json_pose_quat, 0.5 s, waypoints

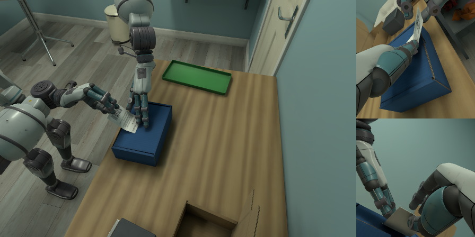R 572 -24 939, 86 -8 -50, 50 -5 87, 13, tips 21 41 153, 30 75 155, 5 75 154. L 664 98 863, 17 2 -98, -17 99 -1, 34, tips 72 -128 92, 37 -174 124, 6 -190 125. Base. Camera 915 -473 1529, -14 61 -78, 97 22 0
{"right": {"position": [0.572, -0.024, 0.939], "rotation": [0.368, 0.641, 0.582, 0.337], "gripper": 0.013, "thumb": [0.021, 0.041, 0.153], "index": [0.030, 0.075, 0.155], "middle": [0.005, 0.075, 0.154]}, "left": {"position": [0.664, 0.098, 0.863], "rotation": [0.088, -0.085, 0.993, 0.001], "gripper": 0.034, "thumb": [0.072, -0.128, 0.092], "index": [0.037, -0.174, 0.124], "middle": [0.006, -0.190, 0.125]}, "base": [0.000, 0.000, 0.000]}

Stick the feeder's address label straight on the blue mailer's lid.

{"right": {"position": [0.571, -0.024, 0.939], "gripper": 0.014, "thumb": [0.022, 0.041, 0.154], "middle": [0.005, 0.074, 0.154]}, "left": {"position": [0.657, 0.073, 0.859], "rotation": [0.088, -0.084, 0.993, 0.006], "index": [0.038, -0.177, 0.120]}}
